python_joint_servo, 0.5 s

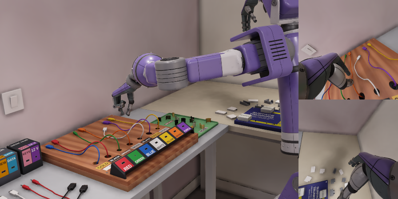R joints 133 26 -85 16 -100 107 -172, 561 -368 437, -44 18 -88, 83 -29 -47, 96, tips 15 -12 123, 21 106 124, 4 106 125, -13 107 122. L joints 86 85 -75 106 55 -62 60, 470 464 168, 0 1 -100, -88 -48 0, 4, tips 15 -33 124, 16 -61 125, 7 -44 74, -10 -40 66. Torso joints 489. Base. Camera -763 1141 645, 80 -52 -29, -55 -83 -5
right.servo_j([2.324, 0.459, -1.477, 0.275, -1.751, 1.872, -2.997])
right.gripper.move(0.096)
right.move_thumb(0.015, -0.012, 0.123)
right.move_index(0.021, 0.106, 0.124)
right.move_middle(0.004, 0.106, 0.125)
right.move_ring(-0.013, 0.107, 0.122)
left.servo_j([1.504, 1.488, -1.315, 1.855, 0.953, -1.081, 1.039])
left.gripper.move(0.004)
left.move_thumb(0.015, -0.033, 0.124)
left.move_index(0.016, -0.061, 0.125)
left.move_middle(0.007, -0.044, 0.074)
left.move_ring(-0.010, -0.040, 0.066)
torso.move(0.489)
base.move(0.000, 0.000, 0.000)

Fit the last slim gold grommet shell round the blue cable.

right.servo_j([2.315, 0.460, -1.477, 0.276, -1.750, 1.869, -2.996])
left.servo_j([1.612, 1.067, -1.437, 1.816, 0.778, -1.412, 1.469])
left.move_index(0.015, -0.061, 0.125)
left.move_ring(-0.010, -0.040, 0.065)
torso.move(0.491)
